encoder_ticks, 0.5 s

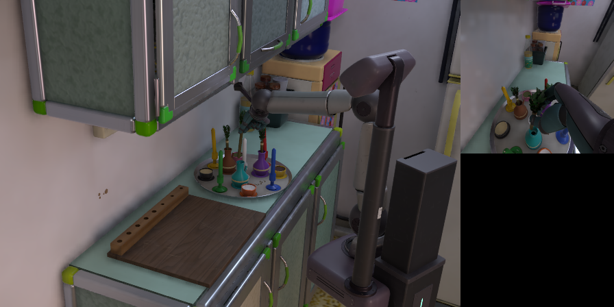R joints -9 8 9 93 -48 52 116, 597 63 226, 51 21 -83, 42 -91 3, 5, tips 15 35 124, 23 56 125, 6 55 126, -10 41 61, -21 40 55. Torso joints 549. Base. Camera -867 1236 976, 72 -55 -41, -60 -80 3
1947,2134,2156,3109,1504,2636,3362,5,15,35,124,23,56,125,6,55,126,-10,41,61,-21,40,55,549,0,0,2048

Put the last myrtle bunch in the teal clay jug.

1942,2165,2158,3090,1511,2672,3333,0,15,39,123,23,54,125,6,53,125,-10,41,61,-21,40,55,549,0,0,2048
